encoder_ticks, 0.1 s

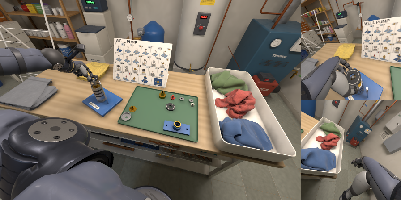R joints -21 123 22 116 89 -47 49, 516 -325 274, 0 0 -100, 100 0 0, 96, tips 15 -12 123, 21 106 124, 4 106 125, -13 107 122, -28 104 102. L joints 52 124 -71 117 68 -35 85, 354 610 201, 33 -18 -93, -48 -88 0, 34, tips 15 -13 124, 16 -80 126, 6 -45 63, -10 -43 56, -22 -42 51. Torso joints 714. Base. Head 36 47. Camera 115 47 585, 55 40 -73, 59 -81 0
1809,3448,2296,3368,3061,1517,2606,96,15,-12,123,21,106,124,4,106,125,-13,107,122,-28,104,102,2639,3460,1239,3378,2827,1645,3018,34,15,-13,124,16,-80,126,6,-45,63,-10,-43,56,-22,-42,51,714,0,0,2048,2457,2584

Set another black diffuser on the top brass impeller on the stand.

1809,3448,2296,3368,3061,1517,2606,96,15,-12,123,21,106,124,4,106,125,-13,107,122,-28,104,102,2644,3447,1213,3378,2786,1655,3049,18,16,-29,122,16,-65,124,6,-45,63,-10,-43,56,-21,-41,51,714,0,0,2048,2456,2584
